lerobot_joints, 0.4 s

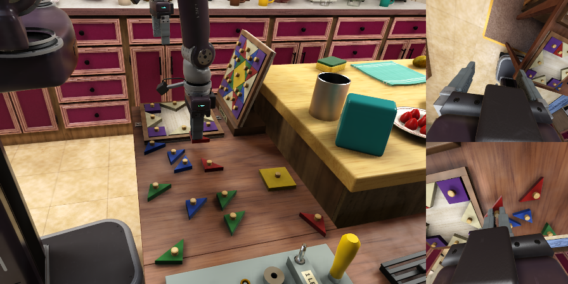R joints -4 45 34 92 0 8 15, 409 -162 55, 0 0 -100, -17 -98 0, 12. L joints 14 29 28 93 1 30 -14, 450 282 196, 1 0 -100, 0 -100 0, 94. Torso joints 794. Base. Camera 132 -820 502, 37 74 -55, 91 -42 5
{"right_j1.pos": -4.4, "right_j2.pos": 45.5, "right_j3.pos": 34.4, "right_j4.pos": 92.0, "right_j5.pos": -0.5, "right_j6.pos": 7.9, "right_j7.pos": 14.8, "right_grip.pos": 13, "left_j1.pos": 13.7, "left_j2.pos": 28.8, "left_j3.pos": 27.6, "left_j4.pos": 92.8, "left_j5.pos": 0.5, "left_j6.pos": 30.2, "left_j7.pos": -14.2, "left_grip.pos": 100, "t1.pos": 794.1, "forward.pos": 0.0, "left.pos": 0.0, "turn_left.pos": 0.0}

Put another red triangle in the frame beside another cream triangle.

{"right_j1.pos": -15.8, "right_j2.pos": 43.2, "right_j3.pos": 33.3, "right_j4.pos": 92.8, "right_j5.pos": -0.6, "right_j6.pos": 10.5, "right_j7.pos": 25.8, "right_grip.pos": 0, "left_j1.pos": 13.7, "left_j2.pos": 28.8, "left_j3.pos": 27.6, "left_j4.pos": 92.8, "left_j5.pos": 0.5, "left_j6.pos": 30.2, "left_j7.pos": -14.2, "left_grip.pos": 100, "t1.pos": 794.0, "forward.pos": -0.2, "left.pos": 0.0, "turn_left.pos": 0.0}
